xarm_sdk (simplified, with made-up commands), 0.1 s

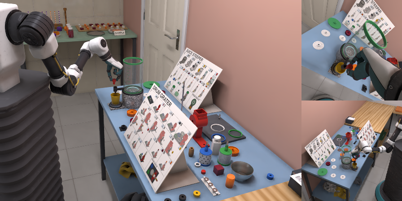R 524 -284 176, -6 9 -99, 57 -82 -10, 7, tips 17 32 124, 16 63 125, 7 45 62, -10 43 56, -22 42 51. Base. Camera -923 -819 822, 87 19 -45, 24 -97 4
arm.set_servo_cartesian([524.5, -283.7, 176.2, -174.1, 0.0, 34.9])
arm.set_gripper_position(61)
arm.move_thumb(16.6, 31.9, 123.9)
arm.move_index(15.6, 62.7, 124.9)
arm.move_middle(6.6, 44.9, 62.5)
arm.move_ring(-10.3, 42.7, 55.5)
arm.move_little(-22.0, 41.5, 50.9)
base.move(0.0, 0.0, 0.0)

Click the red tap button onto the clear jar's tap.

arm.set_servo_cartesian([525.8, -284.7, 173.3, -174.0, 0.0, 34.9])
arm.set_gripper_position(0)
arm.move_thumb(18.3, 46.6, 119.0)
arm.move_index(18.0, 47.8, 120.1)
arm.move_middle(6.5, 44.9, 62.4)
arm.move_ring(-10.4, 43.0, 55.2)
arm.move_little(-21.6, 41.5, 50.9)
